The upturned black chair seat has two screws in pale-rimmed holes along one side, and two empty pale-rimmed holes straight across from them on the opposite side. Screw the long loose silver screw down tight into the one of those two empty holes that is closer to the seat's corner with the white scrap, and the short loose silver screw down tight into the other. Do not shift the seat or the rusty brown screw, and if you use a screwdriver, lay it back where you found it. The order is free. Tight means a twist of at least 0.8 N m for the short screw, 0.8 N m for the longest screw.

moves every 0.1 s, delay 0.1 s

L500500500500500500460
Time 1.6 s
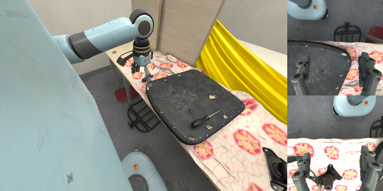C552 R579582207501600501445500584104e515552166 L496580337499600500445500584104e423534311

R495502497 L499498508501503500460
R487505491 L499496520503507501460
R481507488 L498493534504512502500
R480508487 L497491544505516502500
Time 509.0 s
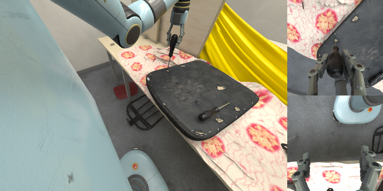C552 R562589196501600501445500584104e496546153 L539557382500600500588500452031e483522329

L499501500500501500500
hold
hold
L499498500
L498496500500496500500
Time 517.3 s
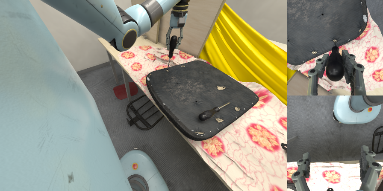C552 R562589196501600501445500584104e496546153 L538559380503600499401503514031e481524329

L499504499500493500500
L499505499500487500500
L499505500499484500500
L499505500499483500504
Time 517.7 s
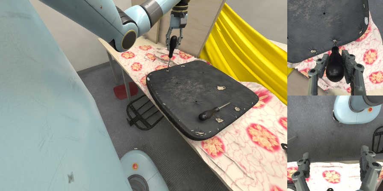C552 R562589196501600501445500584104e496546153 L538560379503600499400503503031e480524328

L499504501499484500500
L499505500499484500500
L500505499500484500504
L499506499500483500500
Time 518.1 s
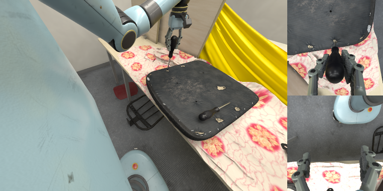C552 R562589196501600501445500584104e496546153 L538560380504600499402504480029e479525328

L499507499499483501500
L500507501498482501500
L499507499499482500500
L499507500499483500500
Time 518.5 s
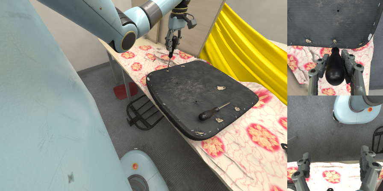C552 R562589196501600501445500584104e496546153 L538561380504600500409503460029e480525328

L499507500499485500500
L499507500499487500500
L499506499500492500500
hold
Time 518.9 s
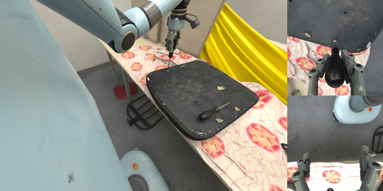C552 R562589196501600501445499584104e496546153 L538562380504600500420503440028e479525328

hold
L500504499500500501490
hold
hold
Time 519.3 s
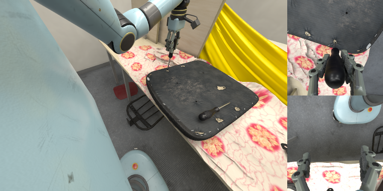C552 R562589196501600501445500584104e496546153 L538562379504600501421504439027e479525327

hold
L498504501499499500500
hold
hold
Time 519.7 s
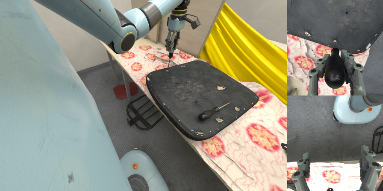C552 R562589196501600501445499584104e496546153 L538562380505600500421504439026e479525328

L500504500500500501500
hold
hold
L499500500500500499500
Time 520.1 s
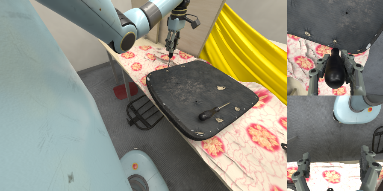C552 R562589196501600501445499584104e496546153 L538562380504600500421503439026e479525328

hold
hold
hold
L500499499
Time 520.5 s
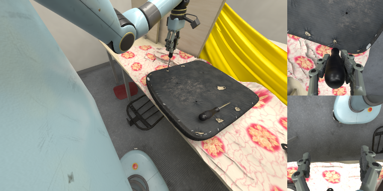C552 R562589196501600501445500584104e496546153 L538562379505600500421504439026e479525328

hold
hold
hold
hold
L500500501499500500506
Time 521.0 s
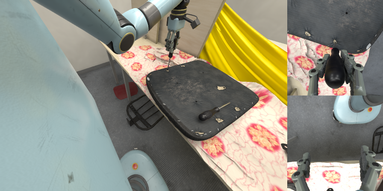C552 R562589196501600501445500584104e496546152 L538562379505600500421504439026e478526327

hold
L499501500500504500500
L499503499501511501500
L499504499501517501500
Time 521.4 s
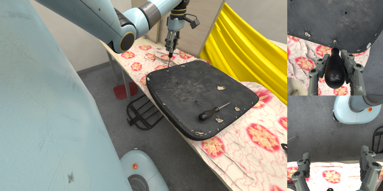C552 R562589196501600501445500584104e496546153 L538562380505600500417504445027e479525328

L499504499501519501500
L500504500500518501500
L500504500500518501500
L501503500500514501500
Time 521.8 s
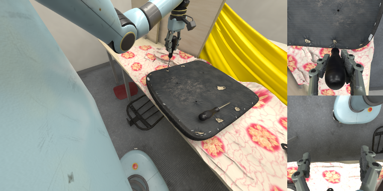C552 R562589196501600501445500584104e496546153 L538563380504600499405503468027e480525328

L499503500500508500500
L499502499
L499502499
hold
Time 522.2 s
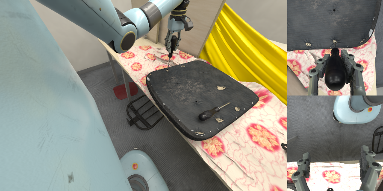C552 R562589196501600501445500584104e496546153 L538563380504600499403503474026e479525328

L501502499500500501490
hold
L500502499500501500500
hold
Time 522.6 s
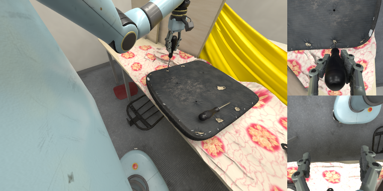C552 R562589196501600501445500584104e496546153 L538563380503600500403503474026e480525327

hold
hold
L499502499500502500500
L499502499500507500500
L499501500500511500500
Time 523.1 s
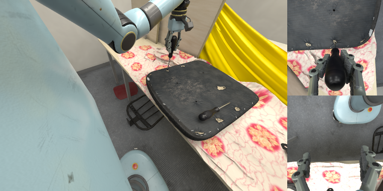C552 R562589196501600501445500584104e496546153 L538563380503600500403503476025e479525327

L500501500500514501500
L501501500500514501500
L500501498501511500500
L499500498501508499500
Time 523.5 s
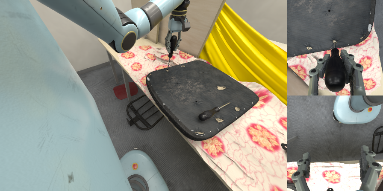C552 R562589196501600501445500584104e496546153 L538563380502600499400502492025e480525327

L499500500500506499500
L501501500500506500500
L501501500500506500500
L501500500500506500500
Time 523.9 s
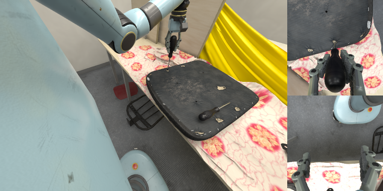C552 R562589196501600501446500584104e496546153 L538563379502600499400502498025e480525327

L500500500500507500500
L500501500500507500500
L501501500500507500500
L501501500500507500500
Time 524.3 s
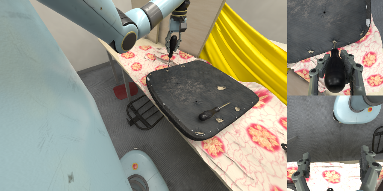C552 R562589196501600501445500584104e496546153 L538563380502600499400502504025e480525327

L499501499501507499500
L499501499501507499500
L500500500500507500500
L500500500500507500500
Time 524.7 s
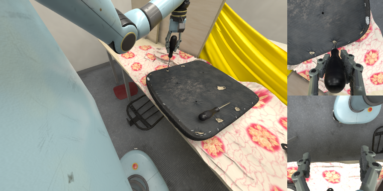C552 R562589196501600501445500584104e496546153 L538563379502600500401503510025e480525327

L500501500500507500500
L500501500500506500500
L499500501500506500500
L499500501500506500500
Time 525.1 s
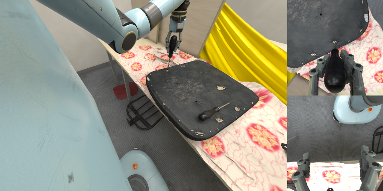C552 R562589196501600501445500584104e496546153 L538563379503600499402503518025e480525327

L500501500501510501500
L500501499501511501500
L500500500500508501500
L499500500
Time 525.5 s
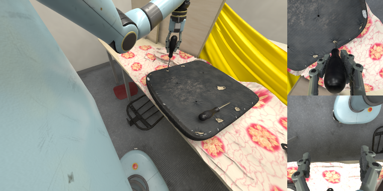C552 R562589196501600501445500584104e496546153 L538564380502600499404503529025e480525327

hold
hold
L499500500500502500507
hold
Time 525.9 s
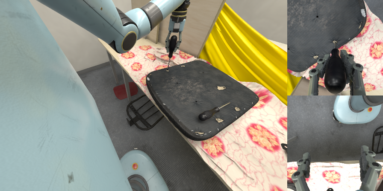C552 R562589196501600501445500584104e496546153 L538564380502600499405502530025e480525327

L499500500500503500500
L500500500500507500500
L501500498501511501500
L501500499501513501500
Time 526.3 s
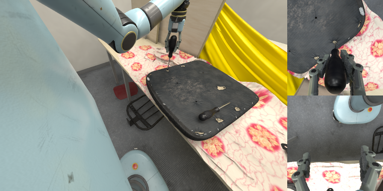C552 R562589196501600501445500584104e496546152 L538564379502600499408502539025e480525327

L499500500500512500500
L500500500500507500500
L500500500500503500500
hold
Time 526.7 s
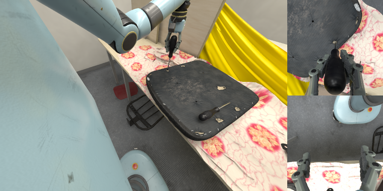C552 R562589196501600501445500584104e496546153 L538564379501600499412501548024e481525327

hold
L500500500500501500490
hold
hold
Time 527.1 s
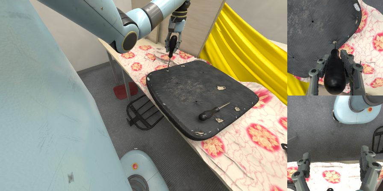C552 R562589196501600501446500584104e496546153 L538564379501600499413502549024e481525327

hold
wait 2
L499500500500502499500
L499500500500507499500
L500500500500512500500
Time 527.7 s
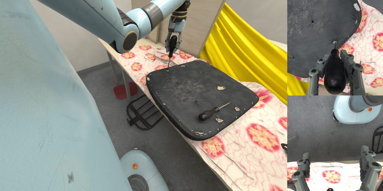C552 R562589196501600501445500584104e496546153 L538564379502600499413502550024e480525327

L500500499501516500500
L501500499501516500500
L501501500500512500500
L500499500499496500500
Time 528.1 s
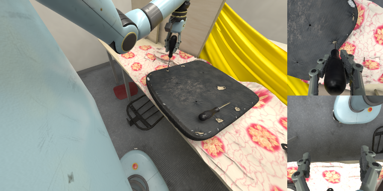C552 R562589196501600501445500584104e496546153 L538564379501600499424501565024e481525327

hold
hold
hold
hold
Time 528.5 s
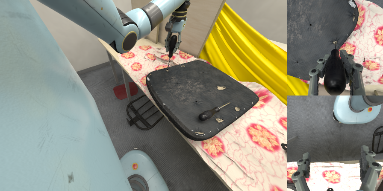C552 R562589196501600501446500584104e496546153 L538564379501600499420502560024e481525327

L499499499501500500507
hold
L499500500500500500490
hold
hold
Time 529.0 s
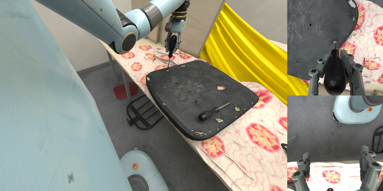C552 R562589196501600501445500584104e496546153 L538564379502600499420502560024e480525327

hold
L499499500
hold
hold
L500499499501500501500
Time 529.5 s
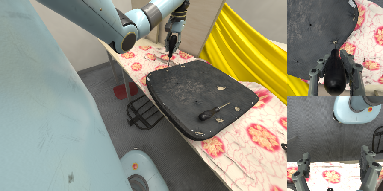C552 R562589196501600501445500584104e496546153 L538564379502600499420502560023e480525327

L500500500501503501500
L500501500501507501500
L500501501500509501500
L500501500501509501500
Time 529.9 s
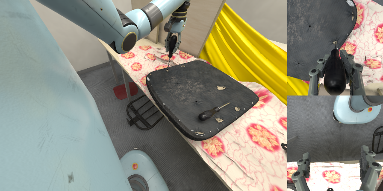C552 R562589196501600501445500584104e496546153 L538564379501600499424501565023e480525327

L499500500501510500500
L499500500501511500500
L499500500501508501500
hold
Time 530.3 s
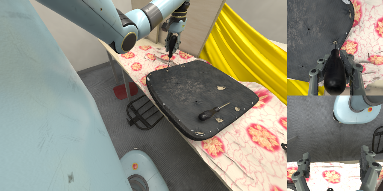C552 R562589196501600501445500584104e496546153 L538564379502600500432502573023e480525327

hold
hold
L499500500500501501507
L500500500500499501500
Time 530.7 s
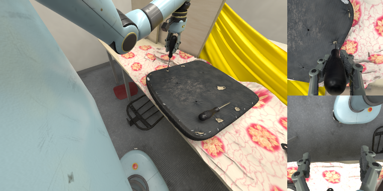C552 R562589196501600501445500584104e496546153 L538564379501600500433501574023e480525327

L500500500
L499500500500498500500
L499500500500492500500
L499500500500485500500
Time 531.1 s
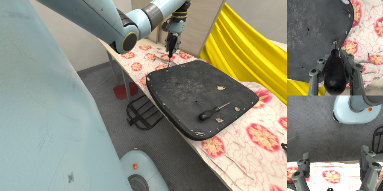C552 R562589196501600501445500584104e496546153 L538564379501600500429501570024e480525327

L500500500500482500500
L500500500500482500500
L500500500500481500500
L500500500500480500500
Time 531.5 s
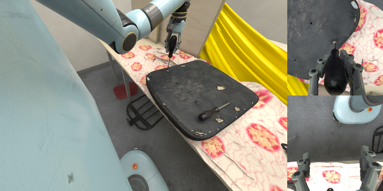C552 R562589196501600501445500584104e496546152 L538564379501600500413501549024e480525327

L499500499500481499500
L499500499500483499500
L499500500500489500500
L500499500
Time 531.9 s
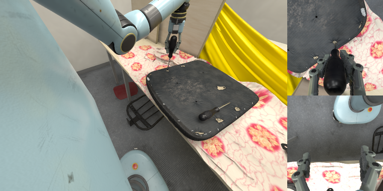C552 R562589196501600501445500584104e496546153 L538565379503600500404503528024e479526327

hold
hold
L498499500500499500490
hold
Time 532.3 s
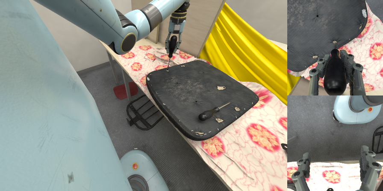C552 R562589196501600501445500584104e496546153 L538564379503600500404503527023e479526327

hold
hold
hold
hold
L500499500500501501506
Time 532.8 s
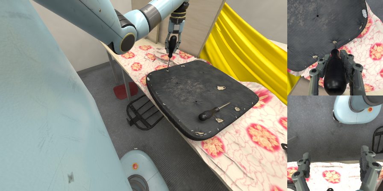C552 R562589196501600501445500584104e496546153 L538564379503600500404503527023e479526327

L500499500500503501490
L500500500500502501490
hold
hold
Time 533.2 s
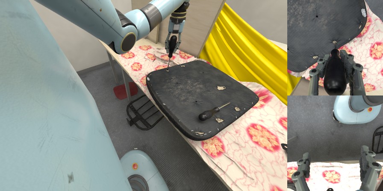C552 R562589196501600501445500584104e496546153 L538565379502600499404503529023e480525327

L499499500
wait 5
L499499500
hold
hold
L499500500501517501500
L499500499502533501500
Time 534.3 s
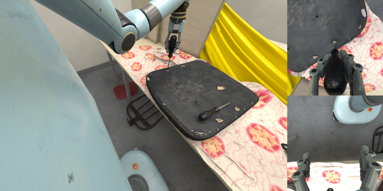C552 R562589196501600501445500584104e496546153 L538564380503600499405503532023e479525327

L498500499502538500500
L498500500501535500500
L499500500501523501500
L500499500501510501500
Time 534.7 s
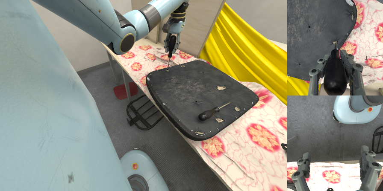C552 R562589196501600501445500584104e496546153 L537565380503600499431503573023e479526327

hold
hold
L500500500500500500506
hold
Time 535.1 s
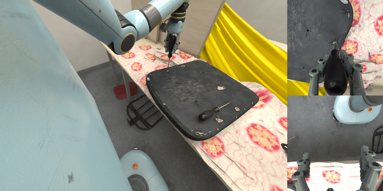C552 R562589196501600501446500584104e496546153 L537565379502600500434502575022e479526327

L500499500500500500500
L500499500500498500500
L499500499500492499500
L499500500499484499500
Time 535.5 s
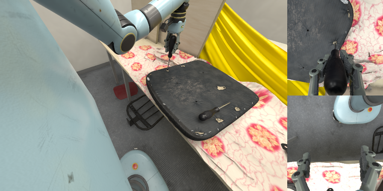C552 R562589196501600501445500584104e496546152 L537565379502600500432502573023e479526327

L499499500499480499500
L501499500499480500500
L500500500499481500500
L500500500499480500500
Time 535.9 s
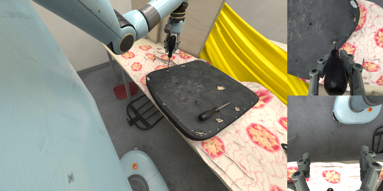C552 R562589196501600501445500584104e496546152 L537565379503600499415503552023e479526327

L499500500499479499500
L499500501499479499500
L500499499500479500500
L500499499500480500500
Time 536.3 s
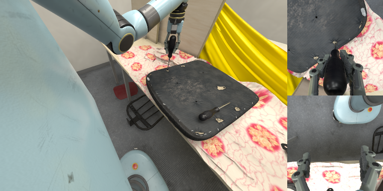C552 R562589196501600501445500584104e496546153 L537565380505600499404505529023e478526327

L500500500499488500500
hold
hold
hold
